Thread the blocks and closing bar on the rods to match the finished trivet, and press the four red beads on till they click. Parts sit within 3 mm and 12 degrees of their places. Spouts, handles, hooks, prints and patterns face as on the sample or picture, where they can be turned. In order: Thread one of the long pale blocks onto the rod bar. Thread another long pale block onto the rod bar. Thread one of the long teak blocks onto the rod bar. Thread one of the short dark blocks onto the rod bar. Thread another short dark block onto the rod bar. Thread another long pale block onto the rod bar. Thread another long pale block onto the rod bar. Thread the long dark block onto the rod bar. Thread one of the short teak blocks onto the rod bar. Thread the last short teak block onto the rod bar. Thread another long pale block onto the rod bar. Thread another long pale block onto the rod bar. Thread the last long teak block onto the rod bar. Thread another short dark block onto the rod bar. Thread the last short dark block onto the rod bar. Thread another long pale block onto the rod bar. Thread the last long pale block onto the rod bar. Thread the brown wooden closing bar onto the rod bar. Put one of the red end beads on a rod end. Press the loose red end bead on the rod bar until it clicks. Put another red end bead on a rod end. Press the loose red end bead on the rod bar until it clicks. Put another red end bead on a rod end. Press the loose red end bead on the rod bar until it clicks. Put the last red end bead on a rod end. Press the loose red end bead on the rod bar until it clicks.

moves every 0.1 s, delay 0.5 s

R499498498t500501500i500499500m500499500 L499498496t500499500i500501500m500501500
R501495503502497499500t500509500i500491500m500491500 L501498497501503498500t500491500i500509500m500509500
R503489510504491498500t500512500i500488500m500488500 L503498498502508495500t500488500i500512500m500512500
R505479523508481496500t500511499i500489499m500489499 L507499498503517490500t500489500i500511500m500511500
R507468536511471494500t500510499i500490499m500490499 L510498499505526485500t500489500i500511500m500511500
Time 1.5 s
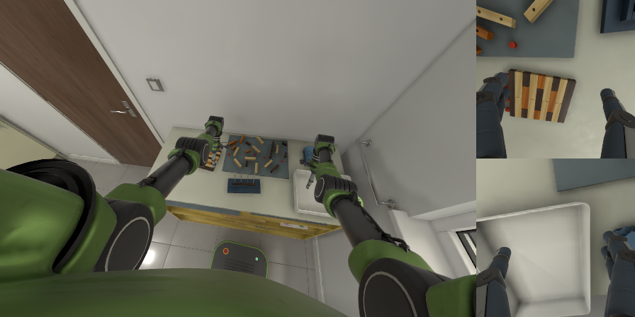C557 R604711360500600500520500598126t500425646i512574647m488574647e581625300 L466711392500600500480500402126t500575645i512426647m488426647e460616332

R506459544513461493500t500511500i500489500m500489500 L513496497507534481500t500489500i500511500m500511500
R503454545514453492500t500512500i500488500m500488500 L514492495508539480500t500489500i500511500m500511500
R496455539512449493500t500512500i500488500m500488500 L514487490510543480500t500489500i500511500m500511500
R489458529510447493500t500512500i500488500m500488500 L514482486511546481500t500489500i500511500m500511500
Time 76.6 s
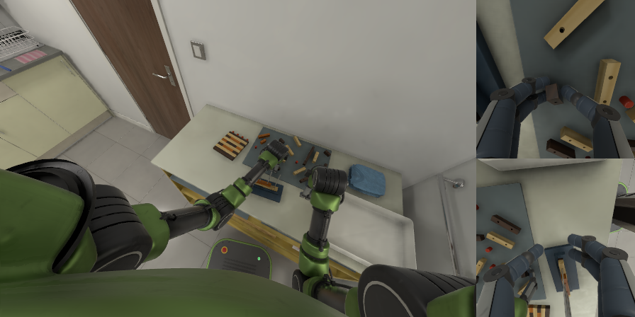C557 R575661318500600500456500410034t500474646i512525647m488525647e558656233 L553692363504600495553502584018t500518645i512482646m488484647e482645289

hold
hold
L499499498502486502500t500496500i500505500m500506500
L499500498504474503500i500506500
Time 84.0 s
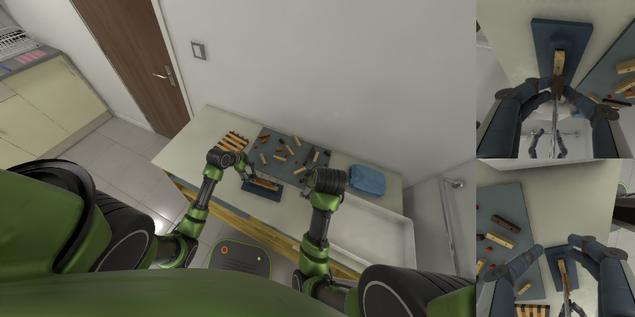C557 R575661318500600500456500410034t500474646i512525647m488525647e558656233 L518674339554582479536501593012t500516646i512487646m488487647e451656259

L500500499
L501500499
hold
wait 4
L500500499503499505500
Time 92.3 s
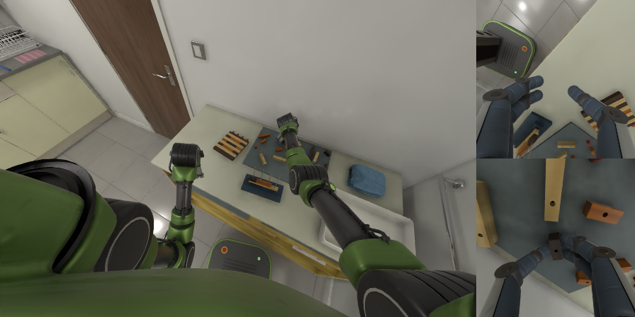C557 R569692411491598515414500449013t500485646i512514648m488515647e559620309 L455661340500600500480500598035t500527646i512475647m488474647e450656254

R500489498
R500477497
R497462490500498500500
R494452479500495500500
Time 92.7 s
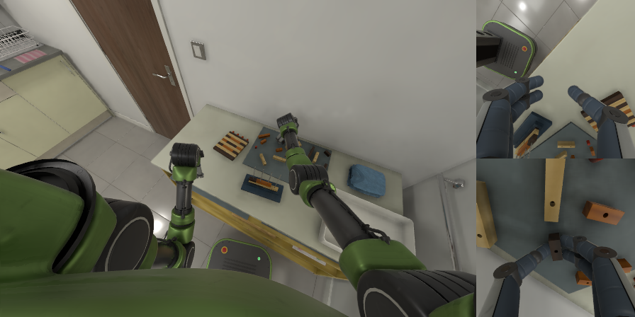C557 R569692411491598515414500449012t500486645i512514647m488515646e559620308 L455661340500600500480500598035t500527646i512475647m488474647e450656254

R490450464500492501500
R487453452500489501500
R484458444500488500500
R483461441500487500500
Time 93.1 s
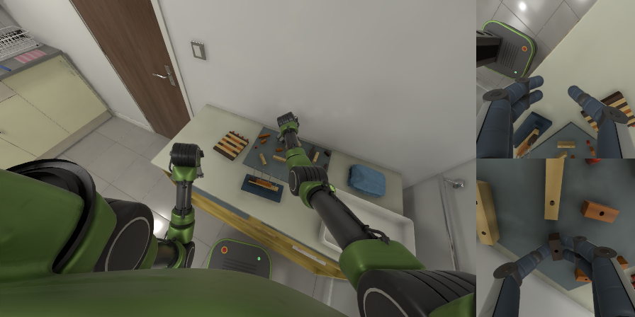C557 R569688411491598515414500448012t500486645i512514647m488516646e558623306 L455661340500600500480500598035t500527646i512475647m488474647e450656254

R482464440499486500500
R482465440499486500500
R482466439499486500500
R483466439499486500500
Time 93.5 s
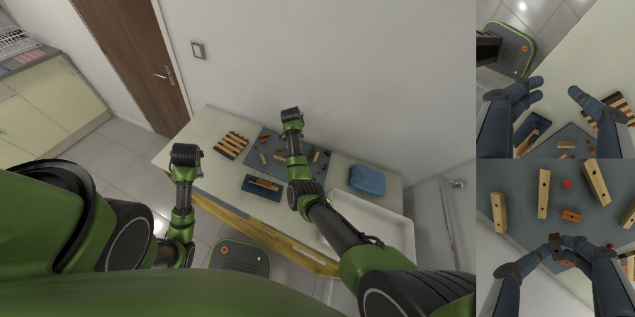C557 R566673401490598515419500442012t500486645i512514647m488516646e558633296 L455661340500600500480500598035t500527646i512475647m488474647e450656254

R482468438499486501500
R482469438499486501500
R481473436499485500500
R481477435499485500500
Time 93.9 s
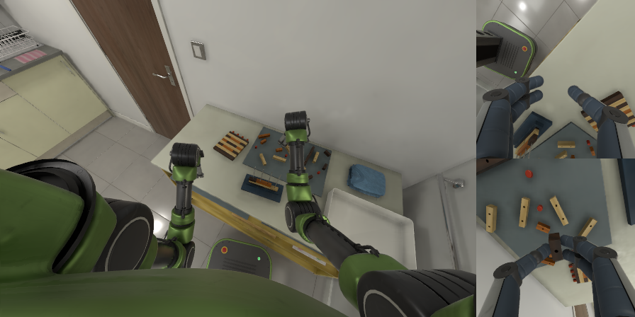C557 R560659380488598513429501429012t500486645i512514647m488516646e557643283 L455661340500600500480500598035t500527646i512475647m488474647e450656254

R481485435499485500500
R481493437499485500500
R485502448499487500500
R489507462499490500500
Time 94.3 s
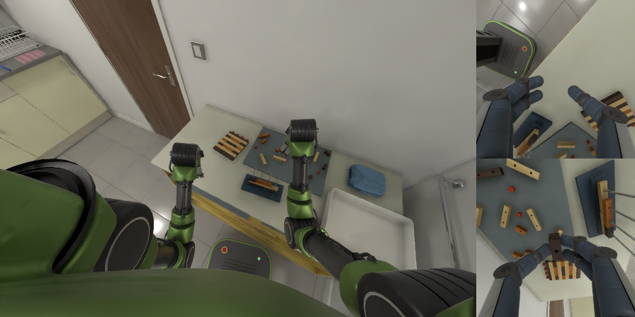C557 R553647356485598511444501417012t500486645i512514647m488516646e556650269 L455661340500600500480500598035t500527646i512475647m488474647e450656254

R494507479
hold
R499501497
hold
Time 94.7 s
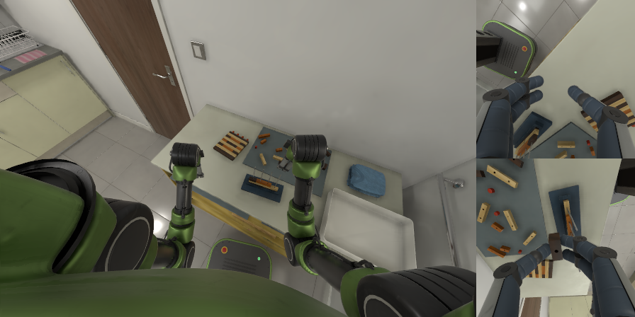C557 R547642333484598508460501408012t500486645i512514647m488516646e556654256 L455661341500600500480500598035t500527646i512475647m488474647e450656254

hold
R500499499
R501500501499500500500
R502500503499501500500
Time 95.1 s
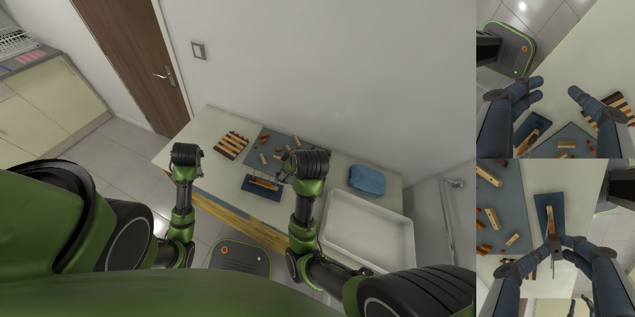C557 R545644326484598506466501406012t500486645i512514647m488516646e556655251 L455661341500600500480500598035t500527646i512475647m488474647e450656255

R503501504499502500500
R503501505499502500500
R503501504499502500500
R503501504499502500500
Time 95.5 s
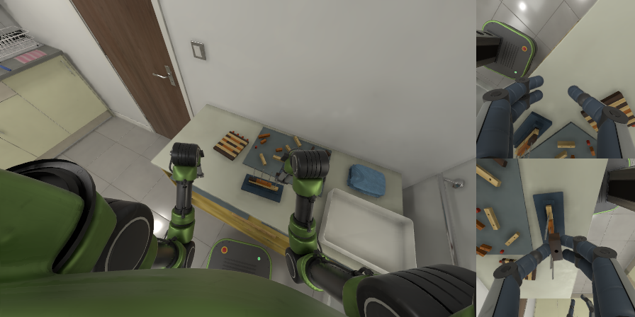C557 R545644326484598506466500406012t500486645i512514647m488516646e556655251 L455661341500600500480500598035t500527646i512475647m488474647e450656255

R503501504499503499500
R503500504
R501501502
R501502501 L500500499
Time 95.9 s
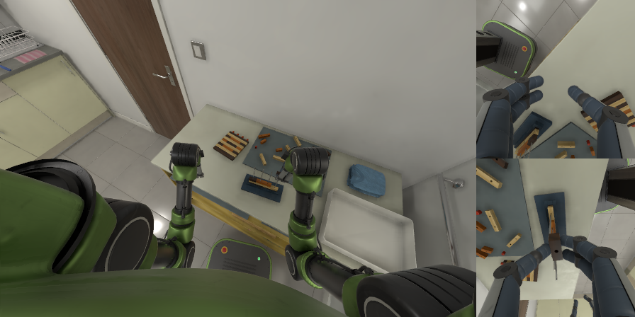C557 R546644328484599505464498407012t500486645i512514647m488516646e556655253 L455661341500600500480500598035t500527646i512475647m488474647e450656254

R500503499
R500503499
R500503499
R500504499
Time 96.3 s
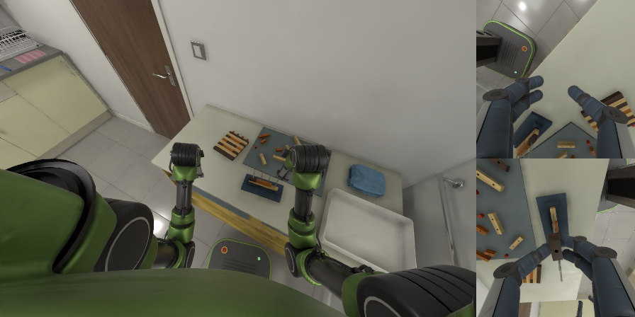C557 R547645330485599504461498408012t500486645i512514647m488516646e556654255 L455661341500600500480500598035t500527646i512475647m488474647e450656254

R500504499
R500505498
hold
hold
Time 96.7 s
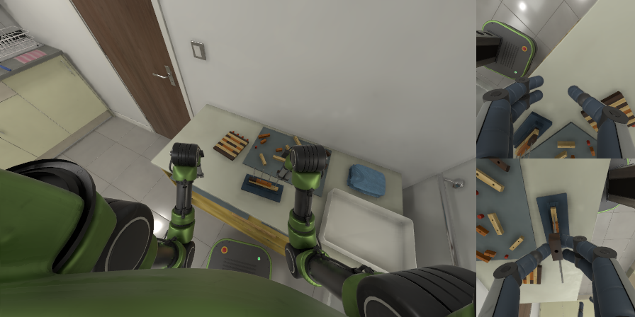C557 R547646330485599504461498408012t500486645i512514647m488516646e556654254 L455661341500600500480500598035t500527646i512475647m488474647e450656254

hold
hold
R501510499502501505500
R502522499504501509500
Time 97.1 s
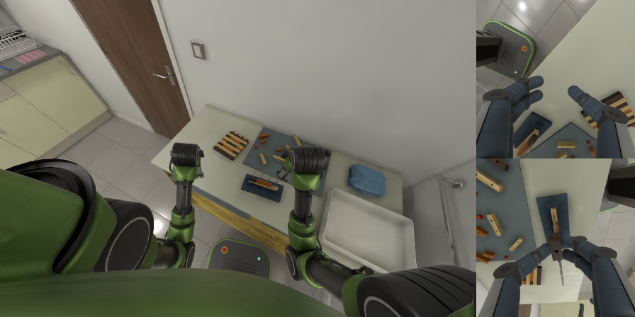C557 R547648330485599504461498408012t500486645i512514647m488516646e556655252 L455661341500600500480500598035t500527646i512475647m488474647e450656254

R503534498507500515500
R503540498509500519500
R503543497511500523500
R502543497511501523500
R502538497509501519500
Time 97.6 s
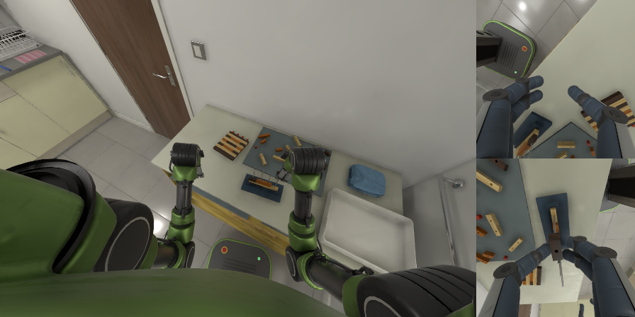C557 R547650330482598505461498408012t500486645i512514647m488516646e557656248 L455661341500600500480500598035t500527646i512475647m488474647e450656254

R501530498506501513500
R500518499
R500509499
hold
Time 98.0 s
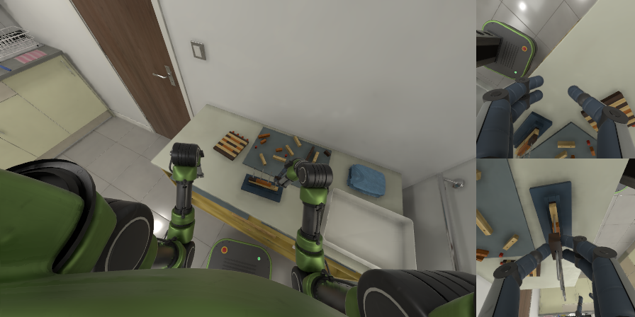C557 R547664330459590515462498408012t500486645i512514647m488516646e558656228 L455661341500600500480500598035t500527646i512475647m488474647e450656255

hold
hold
hold
hold
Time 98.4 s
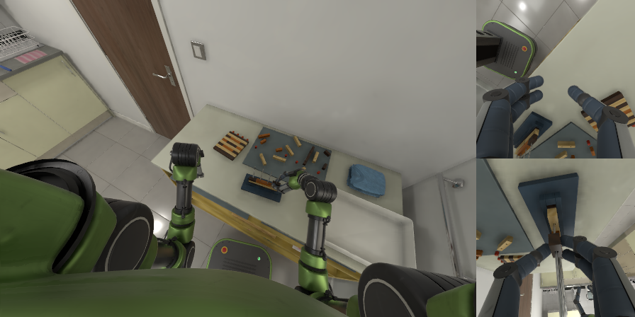C557 R547674330446582521461498408012t500486645i512514647m488516646e556655221 L455661341500600500480500598035t500527646i512475647m488474647e450656255

R499499499
hold
R499500500
R499500500
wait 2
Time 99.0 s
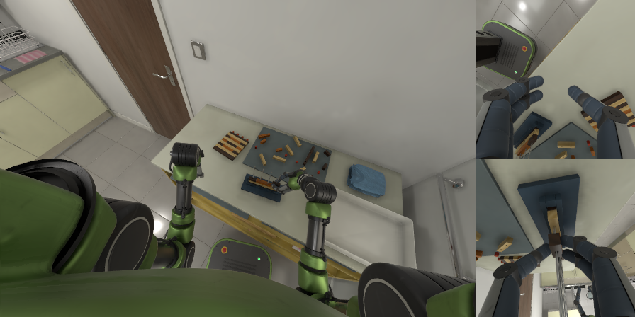C557 R547674330447582521461498408012t500486645i512514647m488516646e556655221 L455661341500600500480500598035t500527646i512475647m488474647e450656255

R499499499498499495500
R499499499496498490500
R499499500495498487500
R499500500495498489500
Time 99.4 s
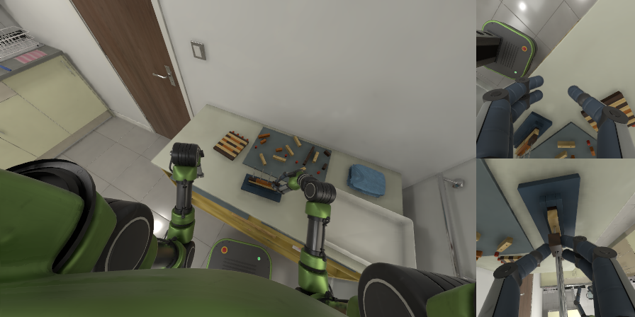C557 R547674330447582521461498408011t500486645i512514647m488516646e556655221 L455661341500600500480500598035t500527646i512475647m488474647e450656255

R499501499497499493500
R500501499
R500504499
R500506499
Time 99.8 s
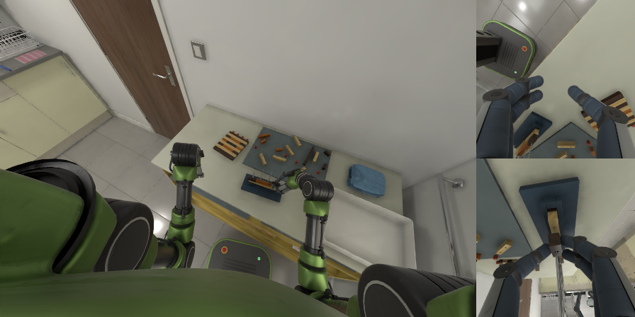C557 R547674330454587517463498407011t500486645i512514647m488516646e557656224 L455661341500600500480500598035t500527646i512475647m488474647e450656255

R500508499
R500509499
R500510499
R500509499
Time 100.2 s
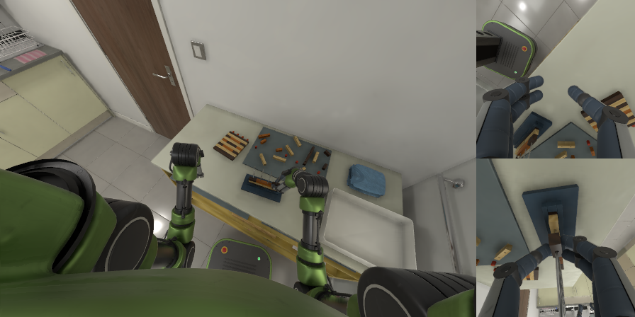C557 R547675330460590514463498407011t500486645i512514647m488516646e558656225 L455661341500600500480500598035t500527646i512475647m488474647e450656255

R500507499
R500506499
hold
hold
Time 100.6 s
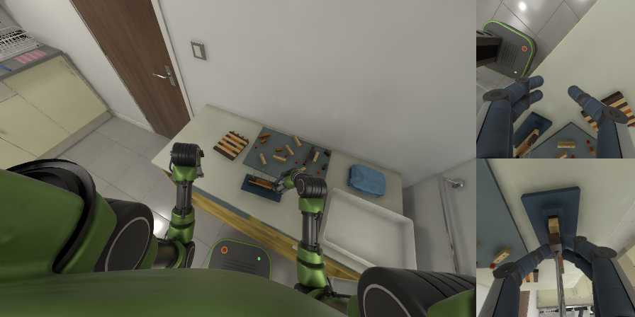C557 R547678330459590514463498407011t500486645i512514647m488516646e558656224 L455661341500600500480500598035t500527646i512475647m488474647e450656255

hold
Rt500503499i500496499
Rt500501500i500499500m500499500
Rt500499500i500501500m500501500
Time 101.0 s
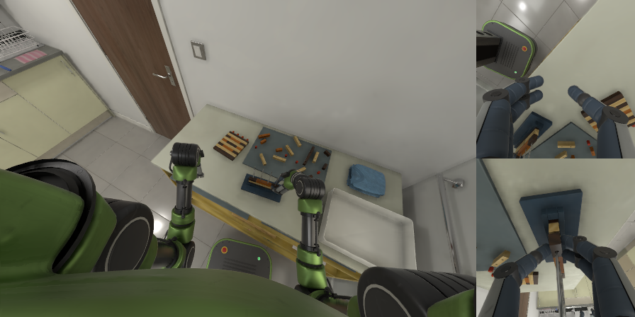C557 R547680330459590514463498407011t500486645i512514647m488516646e558656223 L455661341500600500480500598035t500527646i512475647m488474647e450656255

Rt500498500i500502500m500502500
Rt500497500i500503500m500504500
Rt500496500i500504500m500505500
Rt500490500i500510500m500509500
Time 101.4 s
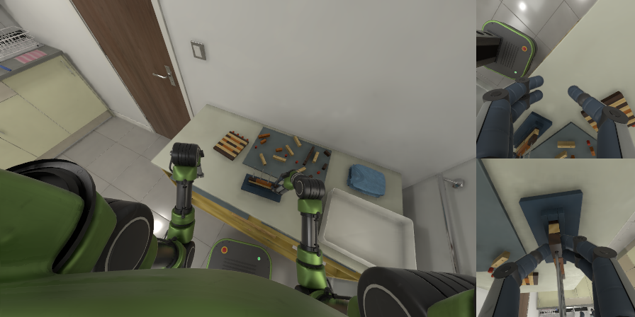C557 R547681330459590514463498407012t500486646i512514647m488516646e558656223 L455661341500600500480500598035t500527646i512475647m488474647e450656255

Ri500508499m500506500
hold
Rt500497500
R500498499i500501500
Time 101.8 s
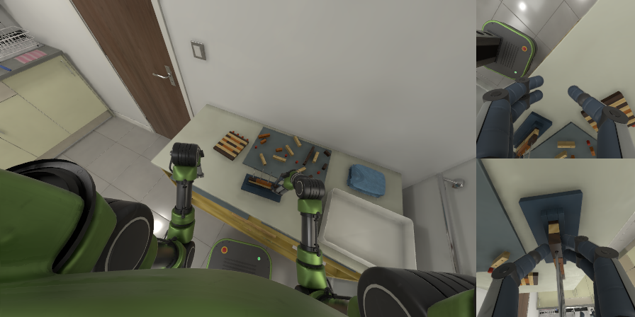C557 R547681330460590514463498407019t500483646i512517647m488519646e558656223 L455661341500600500480500598035t500527646i512475647m488474647e450656255

R500490499
R502481498
R510480494499503498500
R520485491499507497500
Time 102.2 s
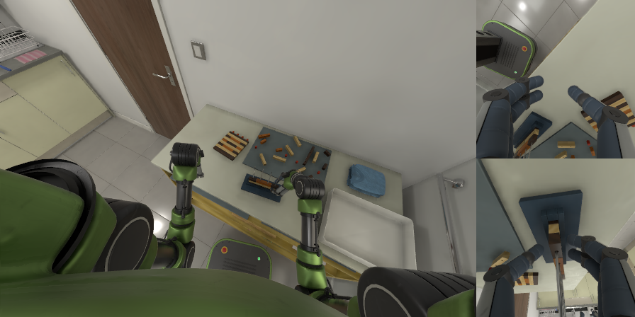C557 R547681330460590514463498407034t500474646i512525646m488525646e558656223 L455661341500600500480500598035t500527646i512475647m488474647e450656255

R532494500498512495500
R541500514497517494500
R542504535496520494500
R539505550496521494500
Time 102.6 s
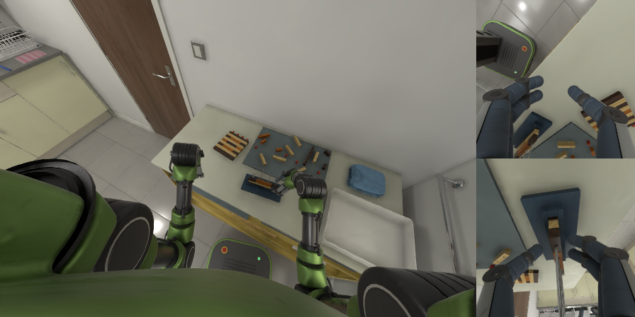C557 R548676329460591514463498407035t500473646i512525646m488525646e558656224 L455661341500600500480500598035t500527646i512475647m488474647e450656255

R534504560497520495500
R530503563497519495500
R528503564498518496500
R527504564498518496500
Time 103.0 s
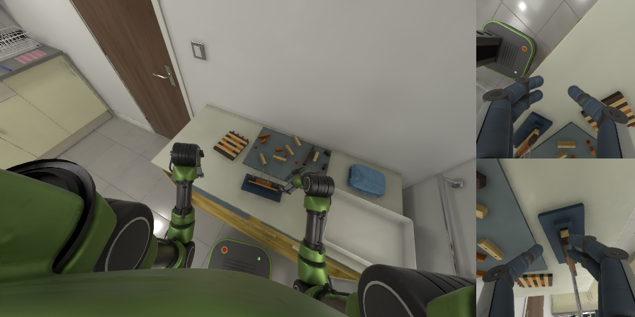C557 R561675334469593518446498416035t500473646i512525646m488525646e558656231 L455661341500600500480500598035t500527646i512475647m488474647e450656255

R527505565498518496500
R527506565497519496500
R528507565497519496500
R528509564497519496500
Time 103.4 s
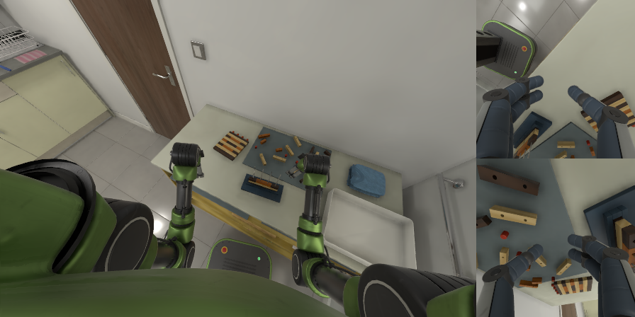C557 R573677356478596520428498431035t500473646i512525646m488525646e561655252 L455661341500600500480500598035t500527646i512475647m488474647e450656254

R528511562497518497500
R526512558497518497500
R522511547497515498500
R516509535498511498500
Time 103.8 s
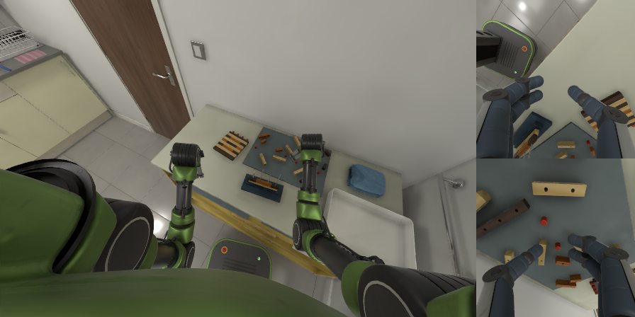C557 R581679376486597520415499447035t500473646i512525646m488525646e563649270 L455661341500600500480500598035t500527646i512475647m488474647e450656254

R509506520
R503502508500503499500
hold
hold
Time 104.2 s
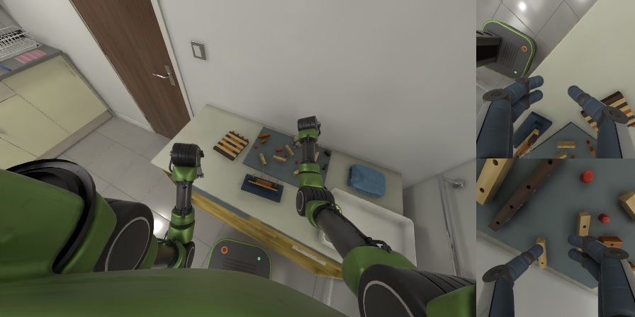C557 R592684400494598517405500469035t500473646i512525646m488525646e567630299 L455661340500600500480500598035t500527646i512475647m488474647e450656254

hold
R500507498t500504500i500497500m500497500
R500514498501500501500t500505500i500495500m500496500
R501517498t500505500m500496500
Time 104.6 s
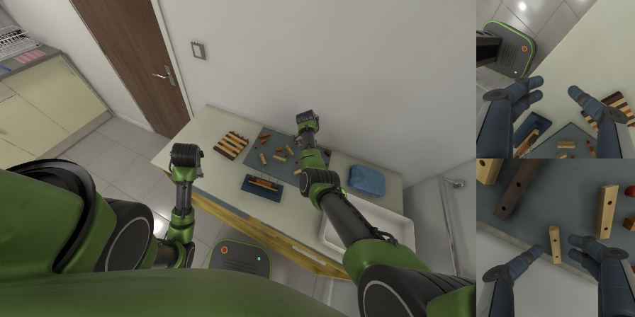C557 R594685405496599516403500474035t500473646i512525646m488525646e568622306 L455661340500600500480500598035t500527646i512475647m488474647e450656253

R501515498t500505500i500495500m500496500
R500510498t500505500i500495500m500496500
R499506498t500505500i500495500m500496500
Rt500506500i500495500m500496500
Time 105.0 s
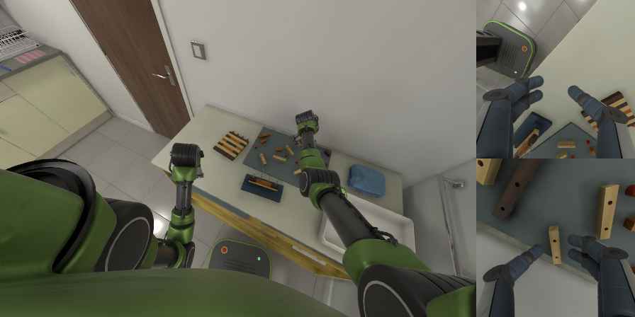C557 R594688405496599517403500475030t500476646i512523646m488523646e568622306 L455661340500600500480500598035t500527646i512475647m488474647e450656254

R500500499t500505500i500495500m500496500
Rt500506500i500495500m500496500
Rt500500499i500501500m500496500
Rt500503498i500498499m500499499
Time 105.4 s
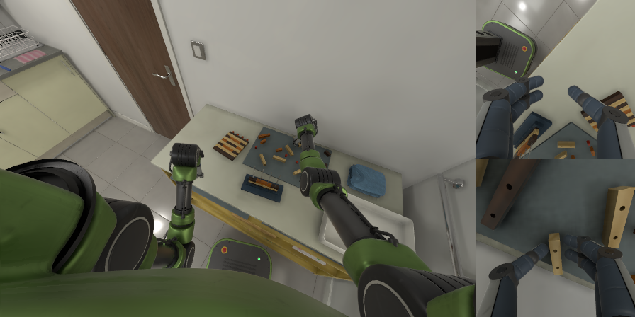C557 R594692405495598517403500475019t500482646i512517646m488518646e568622306 L455661340500600500480500598035t500527646i512475647m488474647e450656254

Rt500506497i500496498m500497498
Rt500506498m500498499
R500497499
R499489498t500504499
